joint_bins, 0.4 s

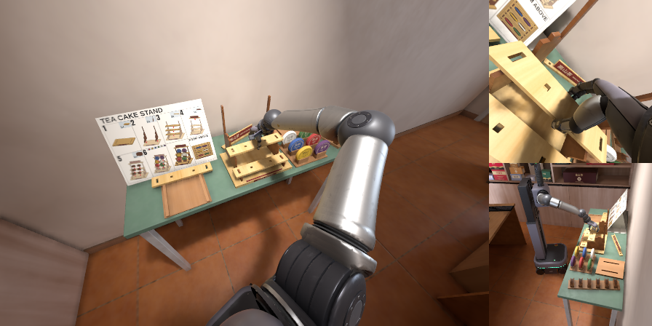R joints 150 60 2 85 107 28 -158, 531 -461 126, 0 0 -100, 96 -26 0, 48, tips 13 8 105, 20 69 105, 5 69 105, -8 35 47. Torso joints 737. Base. Head -39 47. Camera 113 -54 610, 53 -43 -73, -63 -77 0

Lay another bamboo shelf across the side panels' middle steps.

123 131 132 124 132 130 125 107 128 128 128 128 128 128 128 128 128 128 128 128 128 128 128 128 128 128
